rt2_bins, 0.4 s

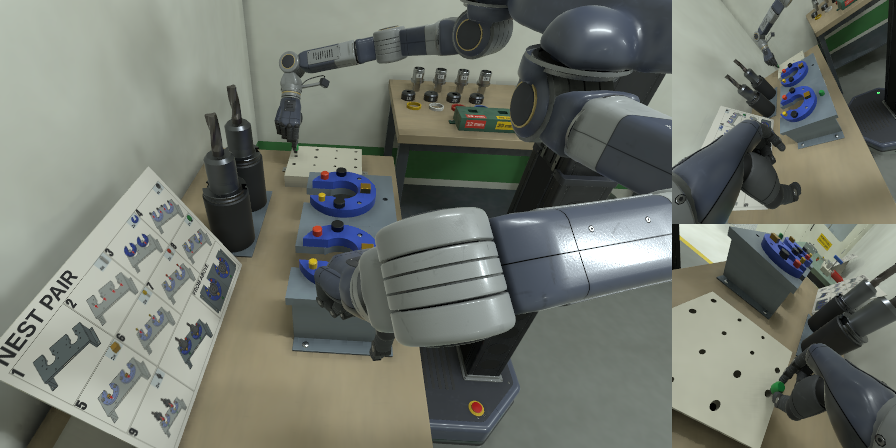R 540 -337 84, 0 0 -100, 0 100 0, 5, tips 15 33 124, 15 62 125, 7 44 65, -10 41 58, -22 40 53. L 344 477 291, 0 0 -100, -34 94 0, 34, tips 15 -13 124, 15 -80 125, 6 -44 74, -10 -40 66, -21 -39 59. Base. Camera 379 738 656, 1 -77 -64, -100 -5 3

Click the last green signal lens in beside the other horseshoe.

0 114 146 191 127 128 135 255 128 128 128 128 128 128 128 129 126 127 130 127 128 129 127 128 128 128 128 128 128 166 128 128 128 128 128 128 128 128 128 128 128 128 128 128 128 128 128 128
